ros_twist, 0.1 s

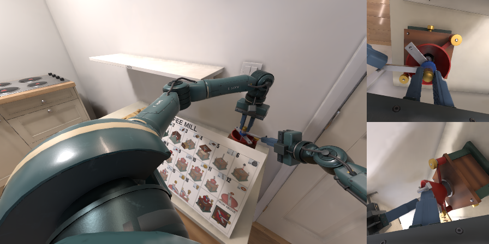R 580 236 188, 25 87 -43, -17 -40 -90, 0. L 562 323 205, 0 1 -100, -26 97 1, 18. Base. Head 57 34. Camera 77 74 556, 45 69 -56, 84 -54 0

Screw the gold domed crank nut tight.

right_twist: {linear: {x: 0.000, y: 0.000, z: 0.000}, angular: {x: 0.00, y: 0.00, z: 0.00}}
right_gripper: {position: 0.000}
left_twist: {linear: {x: -0.008, y: 0.006, z: -0.001}, angular: {x: -0.02, y: -0.02, z: -1.39}}
left_gripper: {position: 0.030}
cmd_vel: {linear: {x: 0.000, y: 0.000}, angular: {z: 0.00}}
head: {pan: 0.00, tilt: 0.00}
